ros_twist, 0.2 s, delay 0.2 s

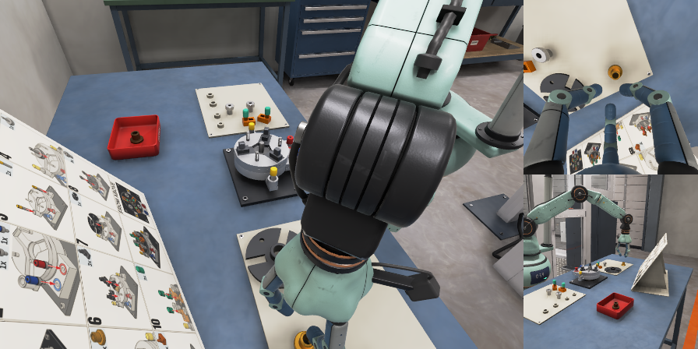R 454 422 91, 0 -1 -100, 87 49 0, 30, tips 0 -23 146, 20 12 146, -20 11 146. Base. Camera 565 538 453, -25 -69 -68, -95 30 4

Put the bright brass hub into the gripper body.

twist: {linear: {x: 0.000, y: -0.001, z: -0.009}, angular: {x: 0.00, y: 0.00, z: 0.00}}
gripper: {position: 0.030}
thumb: {thumb_x: 0.000, thumb_y: 0.000, thumb_z: 0.000}
index: {index_x: 0.000, index_y: 0.000, index_z: 0.000}
middle: {middle_x: 0.000, middle_y: 0.000, middle_z: 0.000}
cmd_vel: {linear: {x: 0.000, y: 0.000}, angular: {z: 0.00}}
